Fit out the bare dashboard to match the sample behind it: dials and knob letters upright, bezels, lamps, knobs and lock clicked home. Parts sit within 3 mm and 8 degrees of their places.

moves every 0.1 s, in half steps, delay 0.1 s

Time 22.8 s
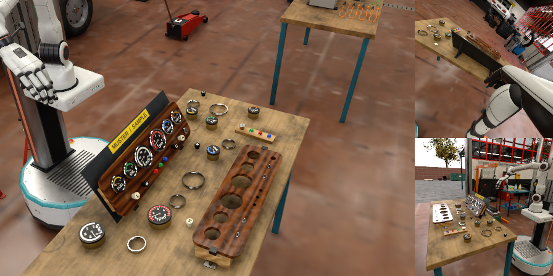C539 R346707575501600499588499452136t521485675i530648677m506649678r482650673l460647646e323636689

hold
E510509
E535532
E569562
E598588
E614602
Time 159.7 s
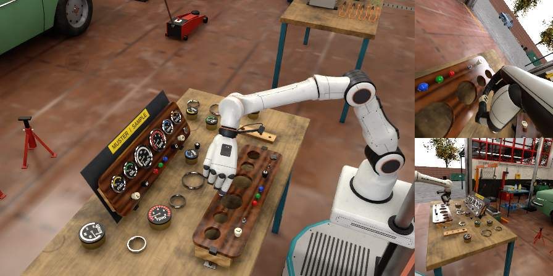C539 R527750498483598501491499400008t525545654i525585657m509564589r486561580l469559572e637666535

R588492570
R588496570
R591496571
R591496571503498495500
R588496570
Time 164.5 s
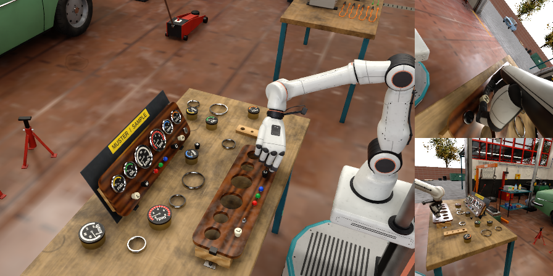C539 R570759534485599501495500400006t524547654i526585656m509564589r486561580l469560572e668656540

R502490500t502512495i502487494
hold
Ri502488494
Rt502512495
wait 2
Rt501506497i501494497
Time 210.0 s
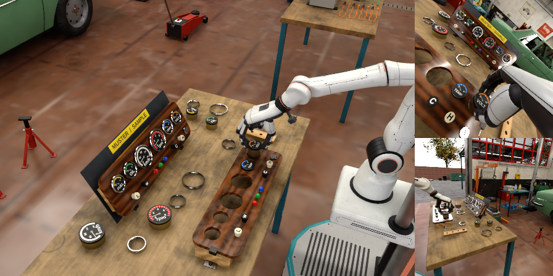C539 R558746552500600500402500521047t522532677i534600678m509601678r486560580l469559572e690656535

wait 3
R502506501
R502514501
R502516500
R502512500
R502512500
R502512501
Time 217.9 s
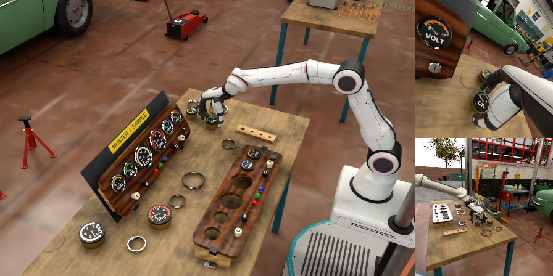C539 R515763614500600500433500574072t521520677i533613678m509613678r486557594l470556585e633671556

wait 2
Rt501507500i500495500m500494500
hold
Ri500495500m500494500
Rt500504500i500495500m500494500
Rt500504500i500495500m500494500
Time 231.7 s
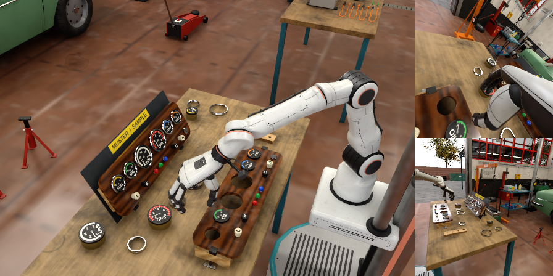C539 R502746474500600500402500479072t521520677i533613678m509614677r486557594l470555584e629661523

R510500604
R510500603
R510502604
R510502604
R510502604
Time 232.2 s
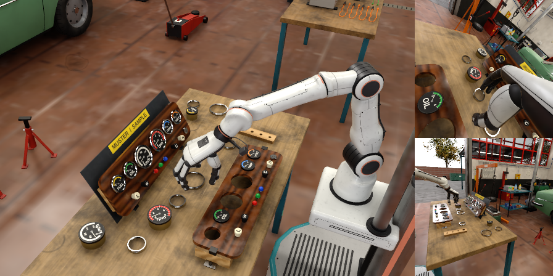C539 R504747502499600500402499479072t521520677i533613678m509614677r486557594l470555584e635658531

R510500604
R512502604
R510502604
R510500604
R510502604
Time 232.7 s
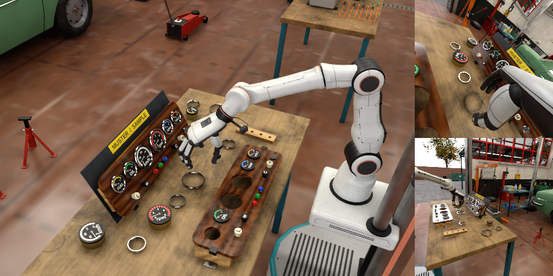C539 R506747531499600500402499479072t521520677i533613678m509614677r486557594l470555584e637658536

R510502604500500498500
R510502604
R510502606
R511502602
R510502603
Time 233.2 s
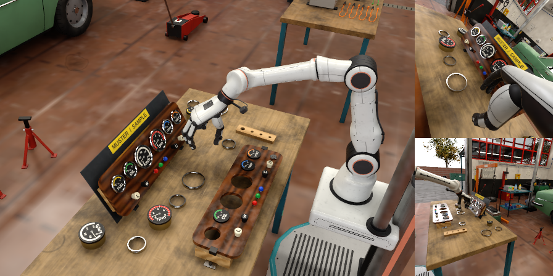C539 R508748560500600499402500478072t521520677i533613678m509614677r486557594l470555584e634659542

R510502604
R508502603
R506502603
R499504603
R491504601
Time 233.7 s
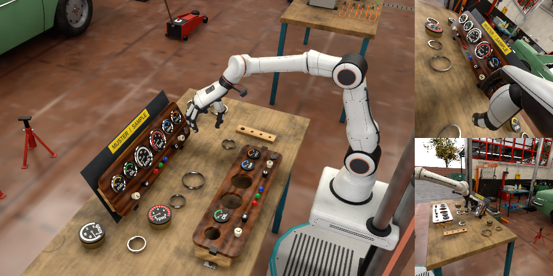C539 R509749589500600499402500478072t521520677i533613678m509614677r486557594l470555584e627663553

R480506601
R473508597
R465508595
R457508590
R456510582
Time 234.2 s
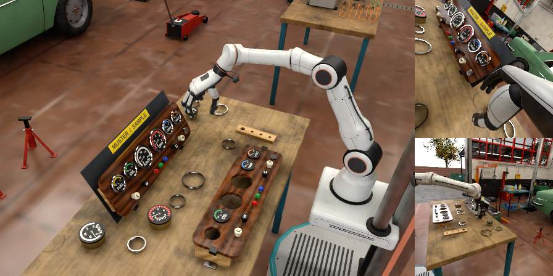C539 R501751616501600499402500478072t521520677i533613678m509614677r486557594l470555584e612677569

R456508574
R459506563
R468506548
R482502527
hold
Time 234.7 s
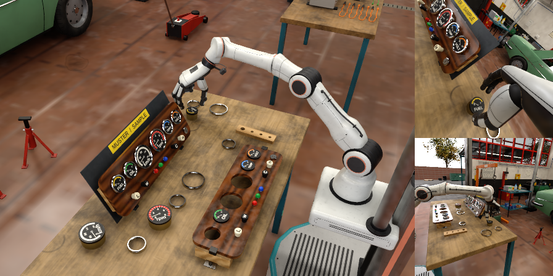C539 R490754633501600499402501478072t521520677i533613678m509614677r486557594l470555584e601696581

hold
hold
hold
hold
hold
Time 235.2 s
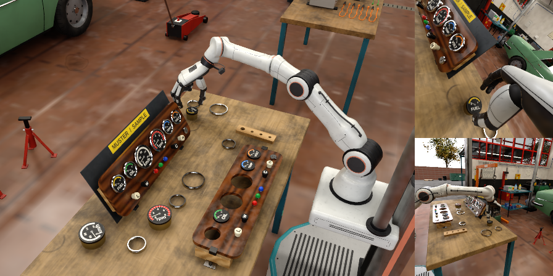C539 R490754634500600500402500479072t521520677i533613678m509614677r486557594l470555584e601695581

R499498496
hold
hold
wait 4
R509516494
R514536491
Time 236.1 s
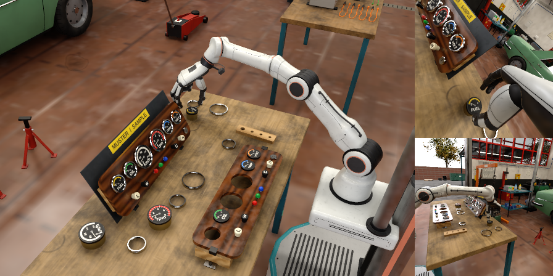C539 R490754633500600500402500479072t521520677i533613678m509614677r486557594l470555584e602694580

R513542493
R506536499
R502520500
hold
hold
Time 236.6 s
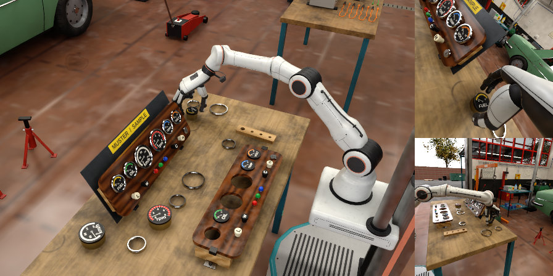C539 R491763632500600500402500479072t521520677i533613678m509614677r486557594l470555584e603692580

R502498500
hold
hold
Rt500505500i500497500m500498500
Rt500507500i500495500m500496500
Rm500496500
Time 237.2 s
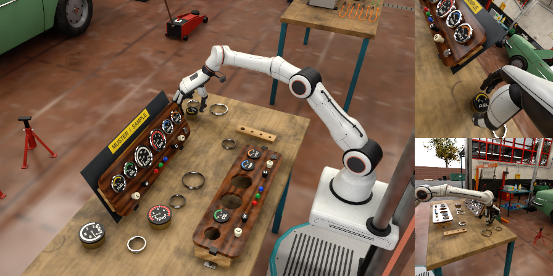C539 R491763632500600500402500479069t521522677i533612678m509613677r486557594l470555584e603692580

Rt500504500i500495500m500496500
Rt500504500i500495500m500496500
Rt500499500i500495500m500496500
Ri500495500m500496501
Ri500495500m500496501
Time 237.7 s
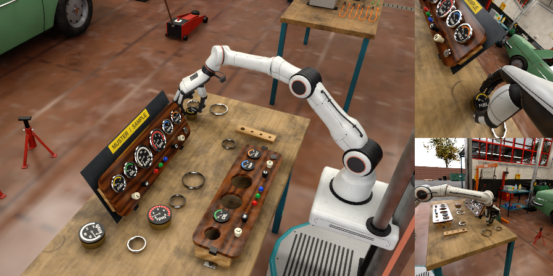C539 R491763632500600500402500479056t521527677i533604678m508606677r486557594l470555584e603692580

Ri500495500m500496500
Ri500495500m500494500
Ri500501500m501494500
Rm501495500
Rt500503500i500499500m500499500
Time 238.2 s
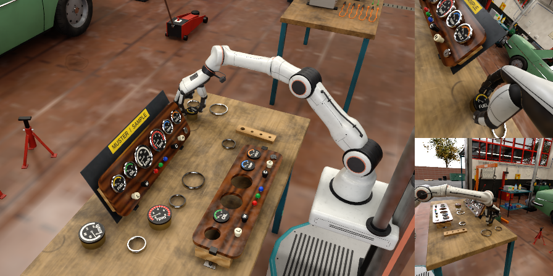C539 R491763632500600500402500479053t521525677i533599678m509599678r486557594l470555584e603692580

Rt501516498i499491499m499494498r500500498l500501498
Rt502530494i499484497m499488495r500500496l501500496
Rt503538490i498482495m499483493r500500496l501501496
Rr500500496l501501496
Rt503537490i498481495m500481494r500500496l501501496
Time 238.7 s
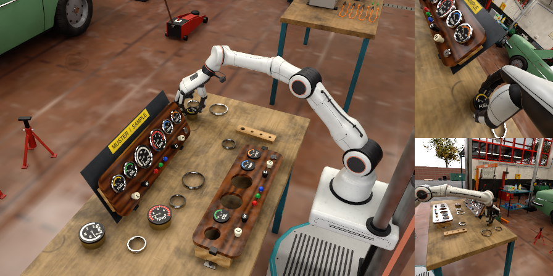C539 R491763632500600500402500479047t522529676i534597678m508598678r486557590l470556581e603692580

Rr500501496
Rt502537490r500501496l500501497
Rr500501496l500501497
R503494497
R506472492r499501496l500501497
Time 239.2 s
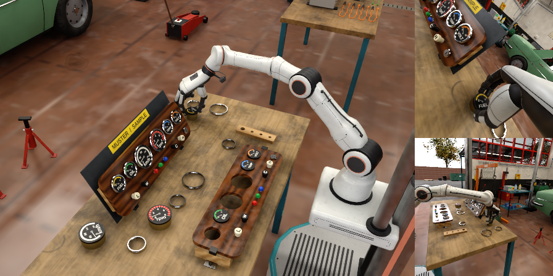C539 R491763632500600500402500479047t522529677i535596678m509598678r486558584l470558575e603692579

R512448483
R524446462500508500500
R535460440500516500500t503537490m499481493r500502498l500501499
R544468424500518500500
R552472416502520500500
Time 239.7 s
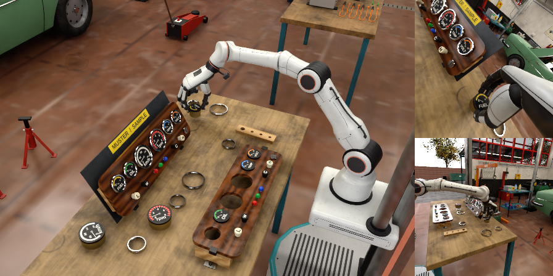C539 R497753623499600500401499487047t521529677i535596678m509598678r486559580l469559572e614675568

R552476406500520498500
R545478401500520498500
R536480397500520498500
R526482393500520498500
R518486393500522498500
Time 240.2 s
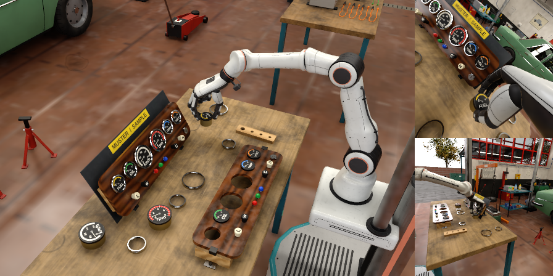C539 R509747596499600500400499507047t521529677i534596678m509598678r486560579l469560572e633660548

R510490393501522498500
R506490392501520498500
R505490390500520498500
R504490392498520499500
R503492390498520500500
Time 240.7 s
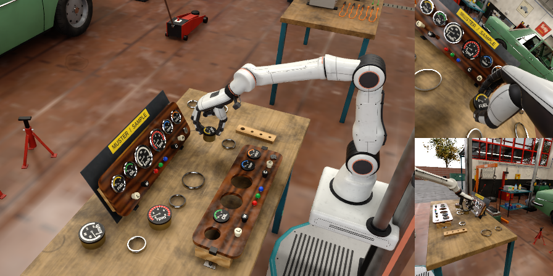C539 R512745566500600501404499528047t521529677i534596678m509598678r486560579l469560572e644657537

R503492390500522500500
R503492390500522498500
R503490390500522498500
R504492392498520500500
R503492390498520500500
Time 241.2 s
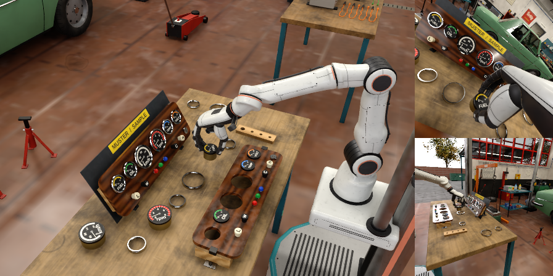C539 R513744535499600501412499547047t521529677i535596678m509598678r486560579l469560572e645656532

R504494392500520498500
R502494393500520498500
R502494393498522499500
R503492390498522499500
R503492390498520499500
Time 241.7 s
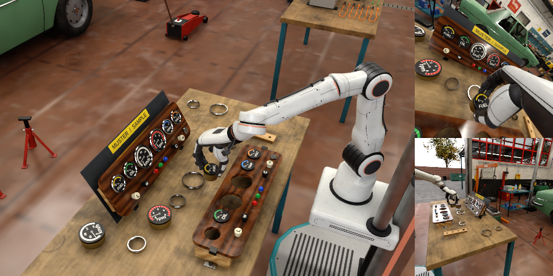C539 R514742505499600501424498565047t521529677i534596678m509598678r486560579l469560572e636659524

R504494392498520499500
R504496394497520497500
R503494390497522497500
R502494393500522498500
R504498392498520499500
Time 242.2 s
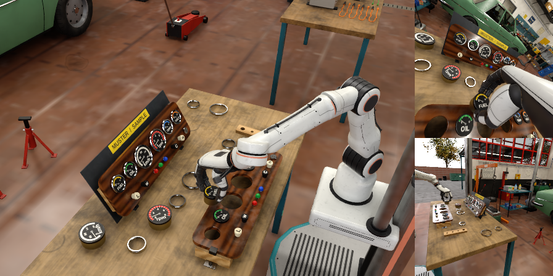C539 R514740475499600501439499579047t521529677i534596678m509598678r486560579l469560572e623667508

R504504394498520499500
R502514411498518499500
R503534450
R502536481497502497500
R501518498
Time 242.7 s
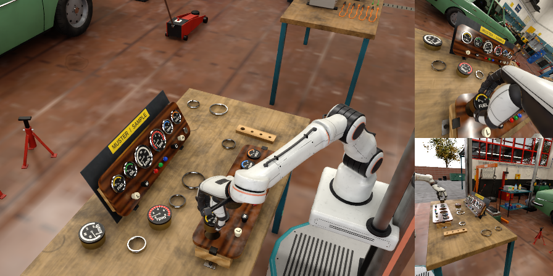C539 R515745453499600501451499587047t521529677i534596678m509598678r486560579l469560572e614678494

hold
hold
R500498502
hold
hold
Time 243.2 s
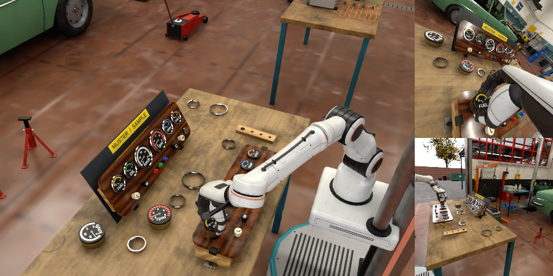C539 R515746452500600500451500587047t521529677i534596678m509598678r486560579l469560572e614678494

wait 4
R503498503
hold
Rt504537490i496481495r499501500
hold
hold
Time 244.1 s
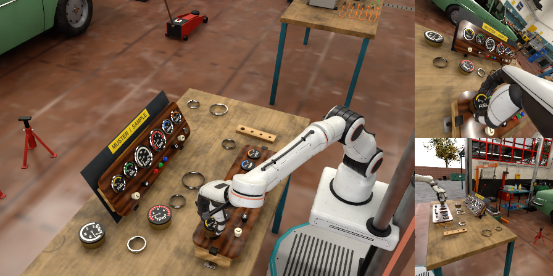C539 R515746453500600500451500587047t522529677i534597678m509598678r486560579l469560572e614678495

hold
hold
hold
R505506505
R505514505500498500500
R505516503
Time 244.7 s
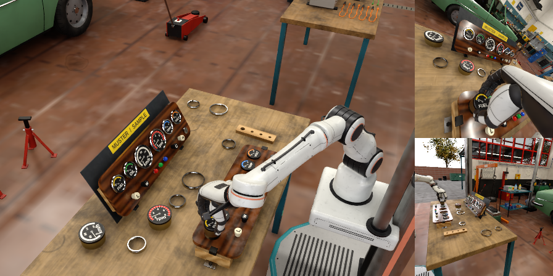C539 R516748453500600500451500587047t523528677i533597678m508597678r485561580l469560572e614678495

R503514503
R503512503t501537490i498480494
R502510501
R502504501
R502500501
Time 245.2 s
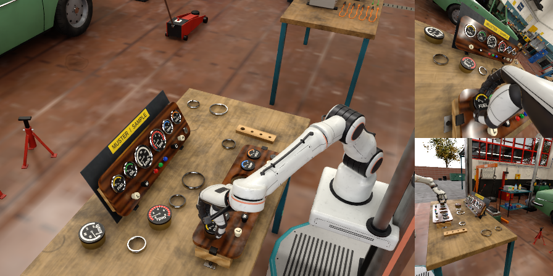C539 R516752453500600500450500587047t522528677i533596678m508598678r485561580l469560572e614678495

hold
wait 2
R502506501
R502514501
R502518501
R502514501
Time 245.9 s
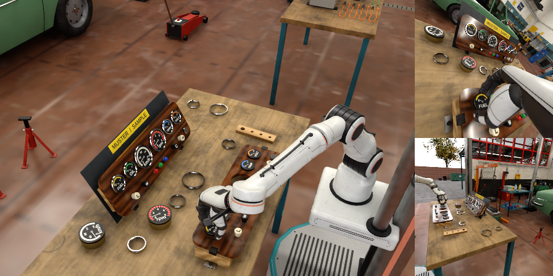C539 R516754453500600500450500587047t522528677i534596678m508598678r485561580l469560572e614678495

R502506501
R502500501
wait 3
Rt500519497i499490498m500491497
Rt500499500i500499500m500499500
Ri500501500m500501500
Rt500499500i500502500m500502500
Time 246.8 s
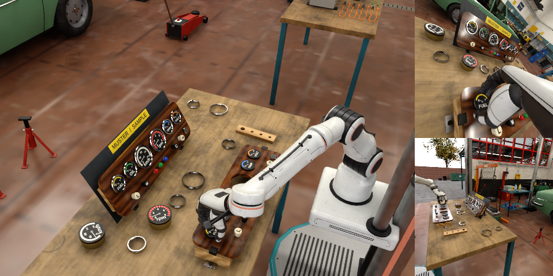C539 R516756453500600500450500587050t522526677i534597678m508598679r485561580l469560572e614678495

Rt500499500i500502500m500502500
Rt500498500i500502500m500502500
Ri500507500m500506500r500499502l501497503
Rt500501500r500497509l500498504
Rr500499507l501497508
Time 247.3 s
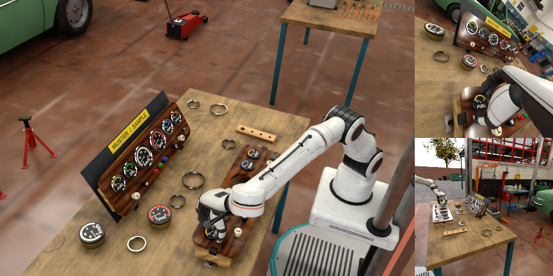C539 R516756453500600500450500587058t522524677i534603678m508604679r485560581l469558574e614678495

Rt500502500r500499504l501500505
Rr500500503l501500503
Rt499501500r500500503l501500502
Rr500500503l500500502
Rr500500503l500500502
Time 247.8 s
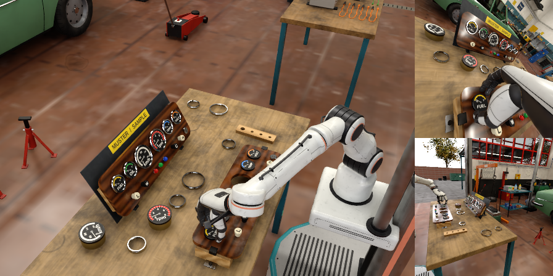C539 R516756453500600500450500587058t521526677i534606678m509606679r485558589l469556581e614678495

Rr500500503l500500502
R502486501t500495500i500505500m500505500
R502462501t500490500i500510500m500510500r500499502l501499502
R500450502500496502500t500485500i500515500m500515500
R502456501500492500500t500483500i500516500m500516500
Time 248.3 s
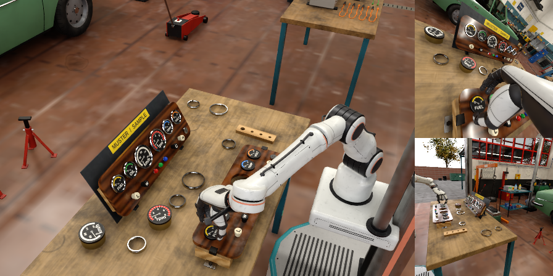C539 R516749453500600500449500586077t521518677i534616679m509616679r486557593l469556584e615677495

R502468500500492500500m500511499
hold
R502496501
Rm500501500
hold
B500502500
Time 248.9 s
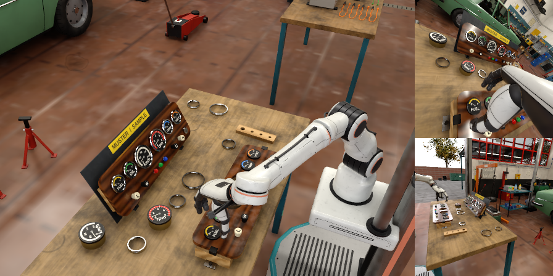C539 R516745453500600500446500584100t521505677i534626678m509627678r486557594l470555584e616676496

B499509500
B498518500
B498528500
B497537500
B496545499
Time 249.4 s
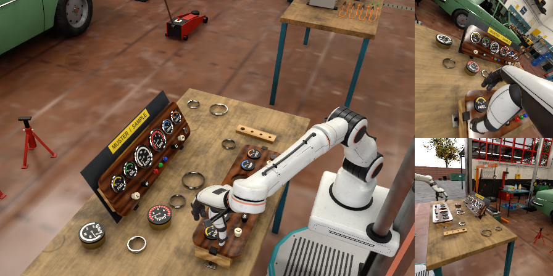C539 R512745442500600500446500584100t521505677i534626678m509627678r486557594l470555584e612676485

B496552499
B496558500
R500498502 B495562500
B494566499
B494567499
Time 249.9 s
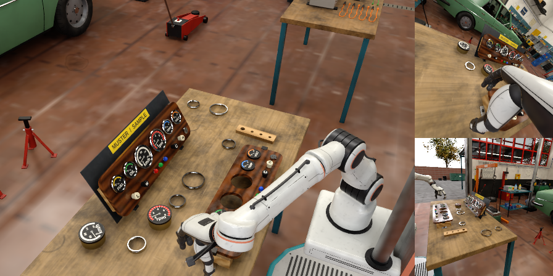C539 R502745411500600500446500584100t521505677i534626678m509627678r486557594l470555584e602676454

B495567500
B495565500
B495563499
B495560499
B496554500
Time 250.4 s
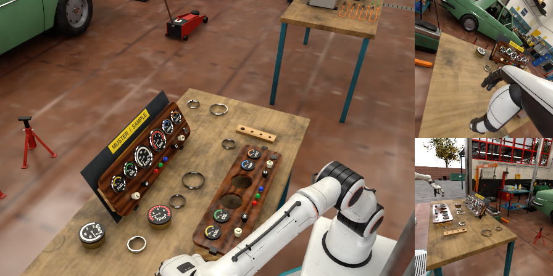C539 R491746378500600500447500585100t521505677i534626678m509627678r486557594l470555584e591676421

B496548500
B497540500
B497531500
B498522500
B499513500
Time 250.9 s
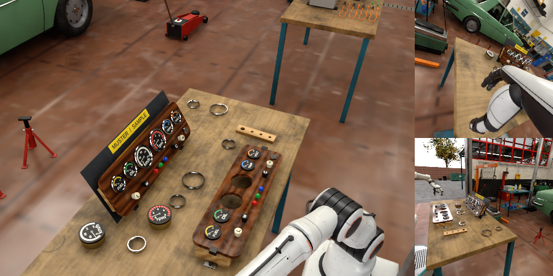C539 R484745359500600501447499585100t521505677i534626678m509627678r486557594l470555584e584676401

hold
hold
hold
hold
R498500527
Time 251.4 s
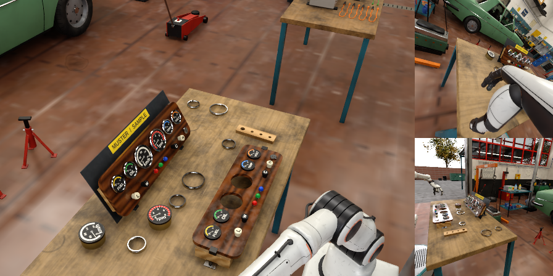C539 R484745358500600500447500585100t521505677i534626678m509627678r486557594l470555584e584676400

R497502556
R493502582
R492504596
R492504603
R492504607
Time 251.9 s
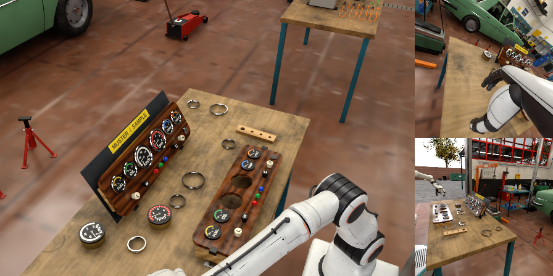C539 R481747380500600500446500584100t521505677i534626678m509627678r486557594l470555584e588668412

R492504605
R492506605
R492506603
R492504605
R492504603
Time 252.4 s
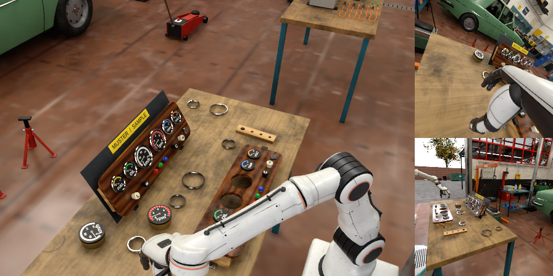C539 R478749408500600500446500584100t521505677i534626678m509627678r486557594l470555584e593663423

R492506603
R492506603
R492504605502500500500
R492504603
R492504603
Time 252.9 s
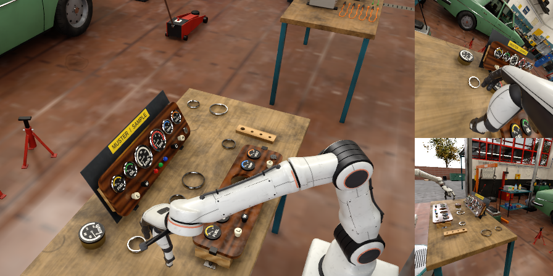C539 R475751437501600499446501584100t521505677i534626678m509627678r486557594l470555584e595662431

R490504603
R490504603
R492506603
R492506596
R494504578
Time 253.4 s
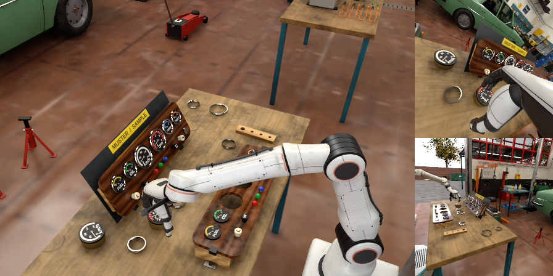C539 R471753465501600500446501584100t521505677i534626678m509627678r486557594l470555584e593662438

R496500554
R499498529
hold
hold
hold
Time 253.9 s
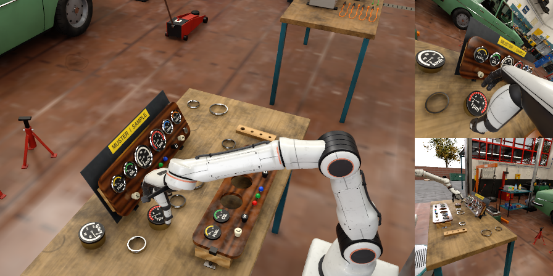C539 R471754472500600500446500584100t521505677i534626678m509627678r486557594l470555584e592662440

hold
hold
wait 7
R498516509
R495534515
R499544513
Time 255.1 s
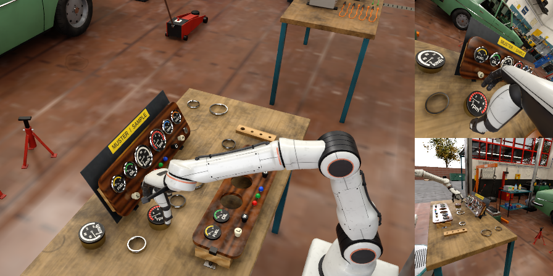C539 R470757474500600501446500584100t521505677i534626678m509627678r486557594l470555584e590663440

R501536504
R502520500
hold
hold
hold
